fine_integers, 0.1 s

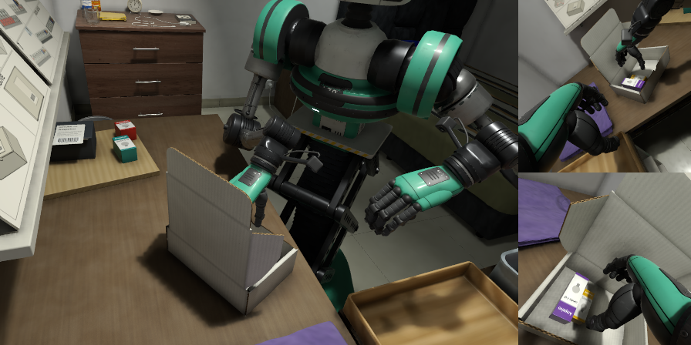R 495 11 874, 12 5 -99, 98 -13 12, 82, tips 15 -2 124, 21 95 125, 4 96 125, -12 97 122, -28 97 106. L 394 260 981, 6 -17 -98, -74 65 -16, 57, tips 15 -11 124, 22 -84 126, 4 -83 126, -12 -83 121, -28 -85 109. Base. Camera 976 294 1402, -73 -40 -56, -54 83 11
49547,1083,87371,23211,20399,1924,8236,1535,-194,12430,2116,9528,12548,362,9555,12509,-1228,9663,12209,-2803,9651,10611,39441,26048,98096,12723,-28435,2888,5736,1532,-1078,12428,2158,-8356,12579,381,-8272,12551,-1238,-8307,12143,-2752,-8520,10899,0,0,0

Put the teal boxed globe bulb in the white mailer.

49547,1079,88230,23236,20421,1897,8236,1542,-185,12433,2122,9537,12545,367,9573,12510,-1223,9682,12207,-2812,9652,10610,39457,26090,99043,12728,-28418,2819,5696,1518,-1082,12424,2165,-8392,12582,354,-8332,12501,-1236,-8316,12143,-2840,-8518,10903,12,-1,3
